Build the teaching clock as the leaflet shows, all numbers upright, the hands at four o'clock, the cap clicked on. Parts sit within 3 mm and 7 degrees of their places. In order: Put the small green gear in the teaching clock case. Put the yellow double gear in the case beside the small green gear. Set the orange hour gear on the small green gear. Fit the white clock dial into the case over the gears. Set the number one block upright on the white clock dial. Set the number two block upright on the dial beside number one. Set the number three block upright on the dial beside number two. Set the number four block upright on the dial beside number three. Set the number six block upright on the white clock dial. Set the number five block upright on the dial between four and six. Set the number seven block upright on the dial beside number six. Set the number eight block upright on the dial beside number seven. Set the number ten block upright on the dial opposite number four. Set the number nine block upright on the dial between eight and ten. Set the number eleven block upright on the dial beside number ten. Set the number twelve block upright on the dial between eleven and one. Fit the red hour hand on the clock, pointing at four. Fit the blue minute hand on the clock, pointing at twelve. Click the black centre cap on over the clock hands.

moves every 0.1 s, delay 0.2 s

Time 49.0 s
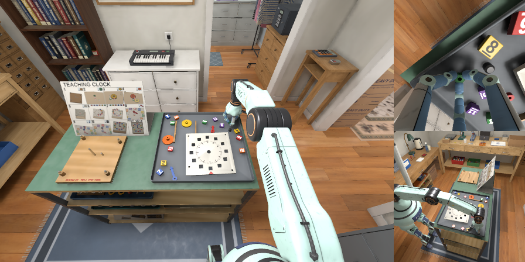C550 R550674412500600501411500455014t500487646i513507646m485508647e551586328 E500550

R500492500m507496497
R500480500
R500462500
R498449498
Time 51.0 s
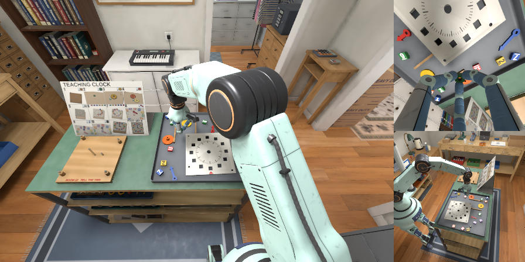C550 R477643369501600501410501456014t500487646i513507646m485508647e519544301 E500550

R454504473
R464507480
R478511488
R491512496
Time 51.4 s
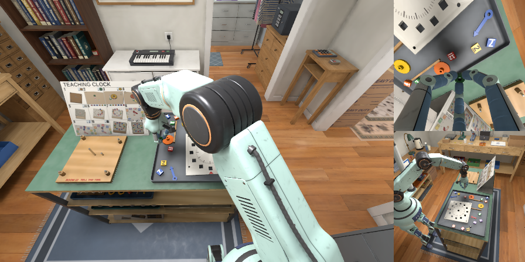C550 R455644356501600501410501457014t500487646i513507646m485508647e508545296 E500550

R498508499
R500503500
hold
hold
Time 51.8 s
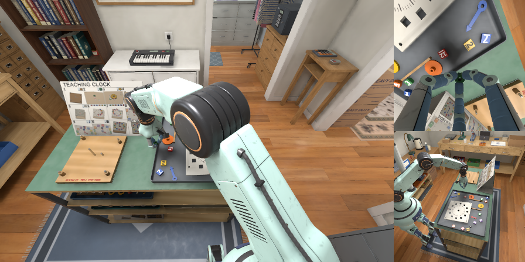C550 R451648354500600501410501457014t500487646i513507646m485508647e504547295 E500550

B500501500
B500504500
B500507500
B500511500
B500515500
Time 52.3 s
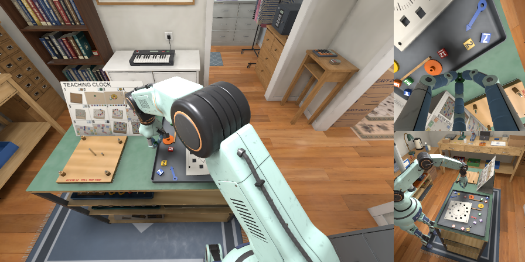C550 R451648354500600501410501457014t500487646i513507646m485508647e504547295 E500550

B500519500
B500522500
B500525500
B500528500
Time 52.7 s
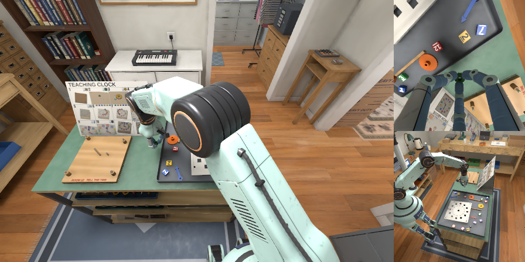C550 R451648354500600501410501457014t500487646i513507646m485508647e505547295 E500550

B500531500
Ri493496497m506495497 B500532500
B500534500
B500536500
